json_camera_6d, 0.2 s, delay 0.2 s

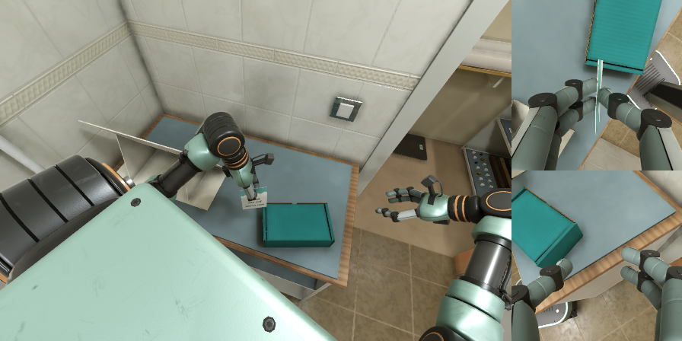R 378 96 653, -53 6 85, 73 -48 49, 52, tips 0 -35 145, 12 34 146, -12 34 146. L -7 56 645, 24 54 81, 14 80 -58, 0, tips 0 9 145, 12 -5 146, -12 -4 146. Base. Head 38 54. Camera 769, 1 -58 -82
{"right": {"position": [0.378, 0.096, 0.653], "rotation": [-0.433, -0.878, -0.206, 0.730, -0.475, 0.491], "gripper": 0.052, "thumb": [0.000, -0.035, 0.145], "index": [0.012, 0.034, 0.146], "middle": [-0.012, 0.034, 0.146]}, "left": {"position": [-0.007, 0.056, 0.645], "rotation": [0.959, -0.256, -0.120, 0.142, 0.803, -0.579], "gripper": 0.000, "thumb": [0.000, 0.009, 0.145], "index": [0.012, -0.005, 0.146], "middle": [-0.012, -0.004, 0.146]}, "base": [0.000, 0.000, 0.000], "head": [0.662, 0.943]}

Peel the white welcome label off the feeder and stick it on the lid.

{"right": {"position": [0.387, 0.105, 0.647], "rotation": [-0.425, -0.878, -0.219, 0.730, -0.476, 0.491], "gripper": 0.052, "thumb": [0.000, -0.036, 0.145], "index": [0.012, 0.034, 0.146], "middle": [-0.012, 0.034, 0.146]}, "left": {"position": [0.003, 0.062, 0.634], "rotation": [0.962, -0.248, -0.113, 0.142, 0.810, -0.569], "gripper": 0.000, "thumb": [0.000, 0.001, 0.141], "index": [0.012, 0.001, 0.143], "middle": [-0.012, 0.000, 0.144]}, "base": [-0.027, -0.075, -0.139], "head": [0.662, 0.943]}
